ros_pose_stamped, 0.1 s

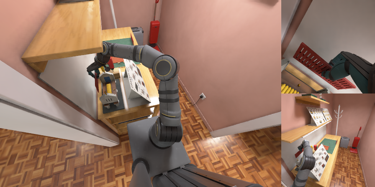R 477 315 259, 0 13 -99, 13 98 13, 1, tips 13 30 105, 17 42 105, 4 45 105. Base. Head -15 58. Camera 7 142 716, 51 -14 -85, -26 -97 0
pose: {position: {x: 0.4773, y: 0.3146, z: 0.2594}, orientation: {x: -0.064, y: -0.996, z: -0.064, w: 0.004}}
gripper: {position: 0.0006}
thumb: {thumb_x: 0.0126, thumb_y: 0.0299, thumb_z: 0.1048}
index: {index_x: 0.0171, index_y: 0.0416, index_z: 0.1052}
middle: {middle_x: 0.0041, middle_y: 0.0447, middle_z: 0.1053}
base: {forward: 0.0000, left: 0.0000, turn_left: 0.000}
head: {pan: -0.261, tilt: 1.011}

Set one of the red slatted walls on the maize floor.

pose: {position: {x: 0.4695, y: 0.3224, z: 0.2377}, orientation: {x: -0.083, y: -0.997, z: -0.006, w: 0.007}}
gripper: {position: 0.0000}
thumb: {thumb_x: 0.0172, thumb_y: 0.0469, thumb_z: 0.0988}
index: {index_x: 0.0165, index_y: 0.0337, index_z: 0.1016}
middle: {middle_x: 0.0037, middle_y: 0.0418, middle_z: 0.1040}
base: {forward: 0.0001, left: 0.0002, turn_left: 0.000}
